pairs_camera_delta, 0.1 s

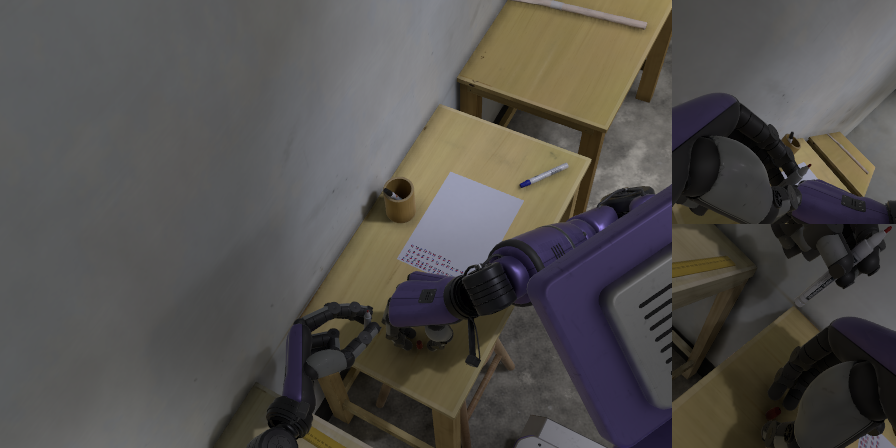R 195 270 1809, 15 52 84, -93 -21 30, 30, tips 26 54 217, 41 110 219, 11 110 219, -18 71 115, -38 68 104. L 65 212 1645, 87 -32 38, 49 71 -51, 7, tips 26 -70 217, 41 -103 218, 11 -104 219, -18 -75 98, -39 -73 89. Camera 2432, -14 -52 -85

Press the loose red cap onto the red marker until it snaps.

R: position x=+1 y=+4 z=+7 rotation rx=+0.1 ry=-0.7 rz=+0.5 grip=+1 thumb thumb_x=+0 thumb_y=-1 thumb_z=+0 index index_x=+0 index_y=+0 index_z=+0 middle middle_x=+0 middle_y=-1 middle_z=+0 ring ring_x=+0 ring_y=+0 ring_z=+0 little little_x=+1 little_y=+0 little_z=+0 | L: position x=+0 y=+0 z=+0 grip=-7 thumb thumb_x=+0 thumb_y=-21 thumb_z=-8 index index_x=-1 index_y=+9 index_z=-3 middle middle_x=+0 middle_y=+11 middle_z=-5 ring ring_x=+0 ring_y=-1 ring_z=-1 little little_x=+1 little_y=+0 little_z=+0
